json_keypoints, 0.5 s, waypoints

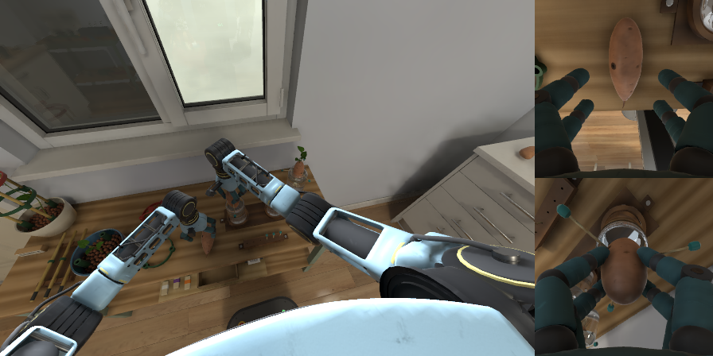R 525 10 190, 0 1 -100, 75 67 0, 24, tips 19 -21 131, 19 20 130, -19 21 130, -19 -21 130. L 448 152 100, 1 0 -100, -10 -100 0, 66, tips 18 41 131, 19 -41 131, -19 -41 131, -19 41 131. Base. Camera 128 -18 766, 60 -17 -78, -27 -96 0
{"right": {"points": [525.4, 9.7, 310.2, 508.6, -4.2, 190.2, 541.4, 25.1, 190.2], "thumb": [19.1, -20.6, 130.5], "index": [18.6, 19.5, 130.1], "middle": [-18.6, 20.7, 129.9], "ring": [-18.6, -20.7, 130.1]}, "left": {"points": [446.2, 152.2, 219.5, 443.7, 109.0, 99.6, 452.2, 194.6, 99.4], "thumb": [18.4, 40.9, 131.0], "index": [18.6, -41.3, 131.0], "middle": [-18.6, -41.3, 131.0], "ring": [-18.6, 41.1, 130.9]}, "base": [0.0, 0.0, 0.000]}

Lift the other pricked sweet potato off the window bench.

{"right": {"points": [525.3, 12.1, 287.1, 513.3, 2.7, 167.2, 535.0, 22.0, 167.0], "thumb": [18.0, 5.8, 118.6], "index": [21.6, -16.5, 108.1], "middle": [-15.6, -16.3, 107.9], "ring": [-15.6, 18.3, 107.1]}, "left": {"points": [445.9, 151.3, 219.5, 443.7, 108.4, 99.5, 452.2, 193.4, 99.4], "thumb": [18.3, 40.7, 131.0], "index": [18.6, -40.8, 131.0], "middle": [-18.6, -41.5, 130.8], "ring": [-18.6, 41.2, 130.9]}}
